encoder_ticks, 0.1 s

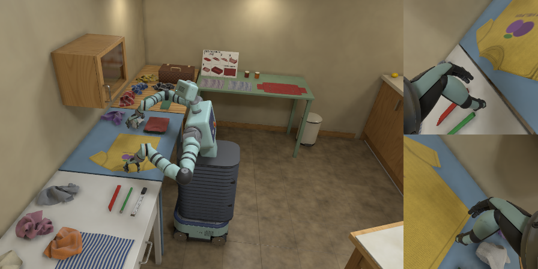R joints 90 53 -64 109 84 -98 101, 575 -88 97, 0 0 -100, 100 9 0, 54, tips 13 6 105, 18 72 106, 3 72 105. L joints -9 82 28 133 89 -81 62, 425 384 81, 0 0 -100, -100 0 0, 54, tips 13 -6 105, 18 -72 106, 4 -72 105. Torso joints 148. Base. Camera -91 1699 1227, 7 -84 -54, -99 -11 5
3070,2649,1324,3287,3008,931,3199,54,13,6,105,18,72,106,3,72,105,1948,2979,2369,3556,3063,1123,2757,54,13,-6,105,18,-72,106,4,-72,105,148,0,0,2048

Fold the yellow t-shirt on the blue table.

3062,2639,1324,3253,2990,947,3177,44,13,17,105,18,66,106,3,68,105,2134,3067,2157,3510,3032,1180,2815,44,13,-17,105,18,-66,106,4,-68,105,149,0,0,2048
